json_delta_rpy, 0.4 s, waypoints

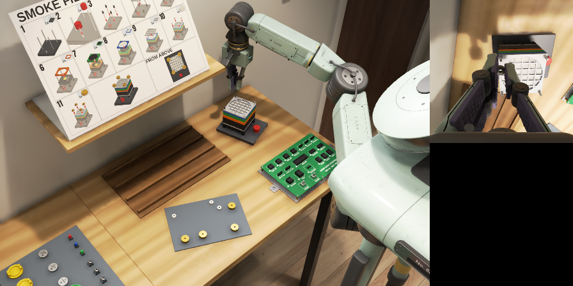R 811 -113 151, 0 0 -100, -94 -33 0, 7. Base. Camera -129 732 1164, 54 -44 -71, -62 -78 1

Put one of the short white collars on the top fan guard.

{"arm": {"position": {"x": 0.0, "y": 0.0, "z": -16.0}, "rotation": {"roll": 0.0, "pitch": -0.2, "yaw": 0.0}, "grip": 0.04}, "base": {"forward": -0.2, "left": -0.1, "turn_left": 0.0}}
